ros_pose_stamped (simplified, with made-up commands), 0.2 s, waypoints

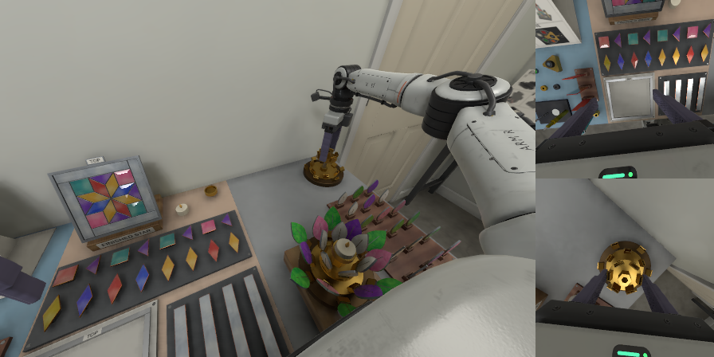R 566 -505 98, 0 0 -100, 46 -89 0, 79. L 350 269 219, 0 0 -100, 0 -100 0, 128. Base. Camera 146 -38 477, 67 -33 -66, -44 -90 0
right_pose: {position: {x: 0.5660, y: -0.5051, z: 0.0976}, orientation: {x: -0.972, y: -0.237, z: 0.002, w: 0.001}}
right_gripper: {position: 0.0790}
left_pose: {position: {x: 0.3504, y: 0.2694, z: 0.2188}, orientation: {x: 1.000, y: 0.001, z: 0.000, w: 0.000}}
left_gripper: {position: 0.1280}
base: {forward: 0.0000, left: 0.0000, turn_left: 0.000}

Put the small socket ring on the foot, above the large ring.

right_pose: {position: {x: 0.5651, y: -0.5047, z: 0.0946}, orientation: {x: -0.972, y: -0.234, z: 0.001, w: 0.002}}
right_gripper: {position: 0.0664}
left_pose: {position: {x: 0.3502, y: 0.2695, z: 0.2189}, orientation: {x: 1.000, y: 0.001, z: 0.000, w: 0.000}}
base: {forward: 0.0001, left: 0.0001, turn_left: 0.000}
